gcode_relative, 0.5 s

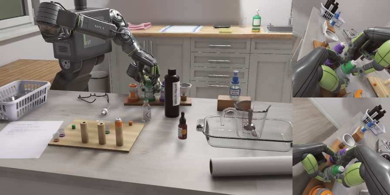R 526 -133 101, 0 0 -100, 86 52 0, 17, tips 15 30 125, 24 62 126, 6 63 126, -10 40 66, -22 39 60. L 526 -131 62, 41 -88 -25, -91 -42 0, 32, tips 15 -23 124, 24 -70 126, 6 -71 125, -10 -43 56, -22 -42 51. Base. Camera 1337 -1301 512, -55 77 -32, 82 57 -3

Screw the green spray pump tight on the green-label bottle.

T1 G91 G1 X1.2 Y0.0 Z-0.6 A-0.4 B-0.1 C-35.9 S0.0
T1 M100 (thumb) 3.1 17.3 -6.0
T1 M100 (index) -1.7 -6.7 -2.6
T1 M100 (middle) 0.1 -6.7 -3.4
T1 M100 (ring) 0.0 0.0 -2.7
T1 M100 (little) 0.5 -0.1 -2.3
T2 G91 G1 X0.0 Y0.0 Z0.0 A0.0 B0.0 C0.0 S17.4
